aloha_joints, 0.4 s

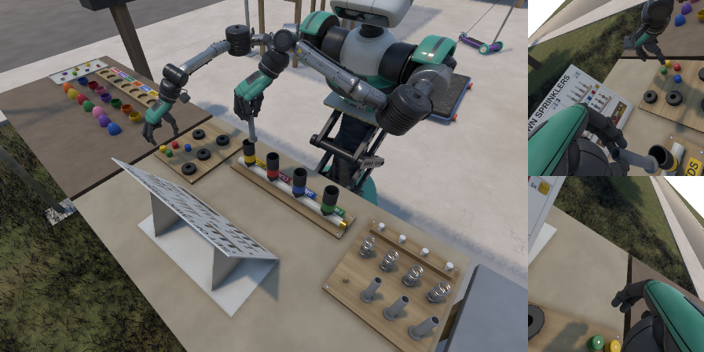R joints 103 56 -91 69 -109 57 -149, 690 -412 105, 0 -2 -100, 97 -22 0, 68, tips 15 6 124, 24 88 126, 6 89 125, -10 40 66, -21 39 60. L joints 104 9 -68 86 65 -86 43, 536 -115 248, -1 0 -100, -86 51 1, 11, tips 15 -33 124, 24 -58 125, 6 -59 126, -10 -41 61, -22 -40 54. Torso joints 179. Base. Camera 991 375 699, -48 -48 -73, -67 74 -3
[1.819, 0.161, -1.193, 1.506, 1.135, -1.496, 0.753, 0.11, 0.015, -0.033, 0.124, 0.024, -0.058, 0.125, 0.006, -0.059, 0.126, -0.010, -0.041, 0.061, -0.022, -0.040, 0.054, 1.796, 0.969, -1.589, 1.197, -1.895, 1.002, -2.596, 0.71, 0.015, 0.006, 0.124, 0.024, 0.088, 0.126, 0.006, 0.089, 0.125, -0.010, 0.040, 0.066, -0.021, 0.039, 0.060, 0.179, 0.000, 0.000, 0.000]

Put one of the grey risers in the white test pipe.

[1.817, 0.107, -1.197, 1.459, 1.127, -1.476, 0.736, 0.00, 0.015, -0.038, 0.123, 0.023, -0.056, 0.125, 0.006, -0.055, 0.124, -0.010, -0.041, 0.061, -0.021, -0.040, 0.054, 1.795, 0.969, -1.589, 1.197, -1.894, 1.002, -2.597, 0.71, 0.015, 0.006, 0.124, 0.024, 0.089, 0.126, 0.006, 0.089, 0.125, -0.010, 0.041, 0.066, -0.021, 0.039, 0.059, 0.179, 0.000, 0.000, 0.000]
